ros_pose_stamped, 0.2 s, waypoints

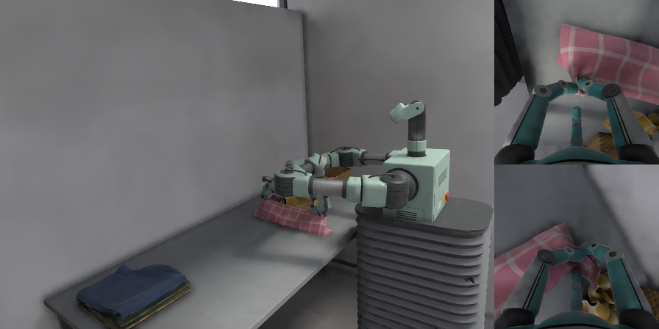R 758 -5 870, 68 15 -72, 36 -92 15, 34, tips 0 4 135, 10 9 146, -50 29 147. L 413 25 870, 0 -13 -99, 77 63 -9, 32, tips 0 10 147, 2 -5 141, -50 -29 147. Base. Camera -318 1409 1492, 62 -75 -24, -78 -62 -8
right_pose: {position: {x: 0.7584, y: -0.0050, z: 0.8700}, orientation: {x: 0.905, y: 0.199, z: 0.375, w: 0.002}}
right_gripper: {position: 0.0340}
right_thumb: {thumb_x: 0.0000, thumb_y: 0.0041, thumb_z: 0.1348}
right_index: {index_x: 0.0100, index_y: 0.0092, index_z: 0.1464}
right_middle: {middle_x: -0.0497, middle_y: 0.0286, middle_z: 0.1466}
left_pose: {position: {x: 0.4134, y: 0.0251, z: 0.8698}, orientation: {x: 0.424, y: 0.903, z: -0.060, w: 0.027}}
left_gripper: {position: 0.0324}
left_thumb: {thumb_x: 0.0000, thumb_y: 0.0099, thumb_z: 0.1470}
left_index: {index_x: 0.0020, index_y: -0.0045, index_z: 0.1408}
left_middle: {middle_x: -0.0500, middle_y: -0.0288, middle_z: 0.1466}
base: {forward: 0.0000, left: 0.0000, turn_left: 0.000}

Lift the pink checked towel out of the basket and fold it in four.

right_pose: {position: {x: 0.7584, y: 0.0012, z: 0.8608}, orientation: {x: 0.907, y: 0.197, z: 0.373, w: -0.008}}
right_gripper: {position: 0.0188}
right_thumb: {thumb_x: 0.0000, thumb_y: 0.0060, thumb_z: 0.1348}
right_index: {index_x: -0.0017, index_y: -0.0009, index_z: 0.1390}
right_middle: {middle_x: -0.0500, middle_y: 0.0287, middle_z: 0.1465}
left_pose: {position: {x: 0.4133, y: 0.0338, z: 0.8585}, orientation: {x: 0.424, y: 0.904, z: -0.057, w: 0.027}}
left_gripper: {position: 0.0290}
left_thumb: {thumb_x: 0.0000, thumb_y: 0.0048, thumb_z: 0.1446}
left_index: {index_x: -0.0036, index_y: 0.0019, index_z: 0.1361}
left_middle: {middle_x: -0.0505, middle_y: -0.0294, middle_z: 0.1464}
base: {forward: 0.0000, left: -0.0001, turn_left: 0.000}
